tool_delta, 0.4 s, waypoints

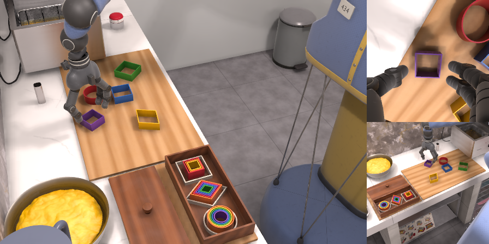R -297 883 1051, 2 100 2, 64 -3 77, 73, tips 0 -48 177, 15 47 178, -15 47 178. Base. Camera 958, 0 67 75, 100 0 0

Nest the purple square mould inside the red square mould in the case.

R502500506500501500501t500500500i500500500m500500500 B500500500
